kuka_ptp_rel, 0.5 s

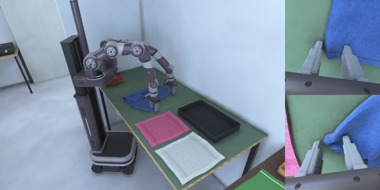R joints -7 64 17 86 -1 13 -37, 456 -144 802, -1 0 -100, -70 71 0, 40. L joints -10 91 -7 54 -8 39 61, 602 110 804, 8 8 -99, -70 71 0, 38. Torso joints 800. Base. Camera 543 -1292 1629, -13 85 -52, 99 10 -7

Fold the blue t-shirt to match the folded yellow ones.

R: PTP_REL {A1 -0.01, A2 0.71, A3 0.08, A4 -0.54, A5 -0.02, A6 -0.25, A7 0.02}
L: PTP_REL {A1 0.00, A2 1.37, A3 -0.15, A4 -1.56, A5 0.06, A6 0.34, A7 -0.08}
